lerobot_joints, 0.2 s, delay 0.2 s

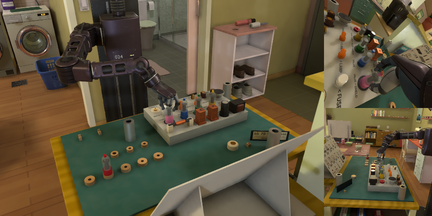R joints 81 20 -87 103 63 -58 31, 471 108 120, 1 2 -100, 54 84 2, 32, tips 12 17 104, 21 62 105, 9 61 105, -8 36 47, -19 35 44. Torso joints 629. Base. Camera 1367 -146 640, -85 21 -49, 27 96 -4
{"j1.pos": 80.6, "j2.pos": 19.6, "j3.pos": -87.0, "j4.pos": 103.0, "j5.pos": 62.8, "j6.pos": -57.8, "j7.pos": 31.1, "grip.pos": 40, "thumb_x.pos": 12.2, "thumb_y.pos": 17.1, "thumb_z.pos": 104.3, "index_x.pos": 20.9, "index_y.pos": 62.1, "index_z.pos": 105.5, "middle_x.pos": 9.4, "middle_y.pos": 61.4, "middle_z.pos": 105.1, "ring_x.pos": -8.5, "ring_y.pos": 36.1, "ring_z.pos": 47.4, "little_x.pos": -18.6, "little_y.pos": 34.9, "little_z.pos": 43.6, "t1.pos": 629.2, "forward.pos": 0.0, "left.pos": 0.0, "turn_left.pos": 0.0}

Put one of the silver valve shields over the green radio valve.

{"j1.pos": 84.8, "j2.pos": 30.1, "j3.pos": -84.0, "j4.pos": 109.6, "j5.pos": 71.6, "j6.pos": -60.0, "j7.pos": 25.6, "grip.pos": 83, "thumb_x.pos": 12.2, "thumb_y.pos": -0.9, "thumb_z.pos": 104.3, "index_x.pos": 20.9, "index_y.pos": 79.1, "index_z.pos": 105.5, "middle_x.pos": 5.6, "middle_y.pos": 79.4, "middle_z.pos": 105.3, "ring_x.pos": -8.5, "ring_y.pos": 34.1, "ring_z.pos": 52.4, "little_x.pos": -17.8, "little_y.pos": 32.1, "little_z.pos": 48.9, "t1.pos": 631.4, "forward.pos": 0.0, "left.pos": -0.1, "turn_left.pos": 0.0}
